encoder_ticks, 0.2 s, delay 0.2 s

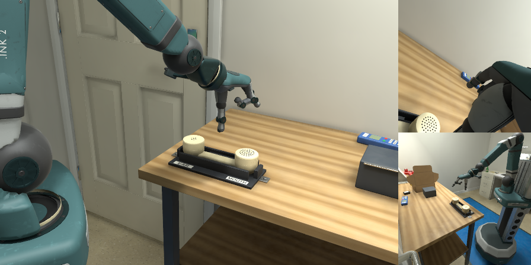R joints -13 0 134 -8 0, 534 121 173, 29 6 -95, 93 21 30, 72, tips 15 -12 123, 15 105 124, 7 44 74. Torso joints 529. Base. Camera 106 -577 480, 39 83 -40, 91 -42 1
1905,2044,3570,1958,2046,72,15,-12,123,15,105,124,7,44,74,529,0,0,2048

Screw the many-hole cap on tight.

done
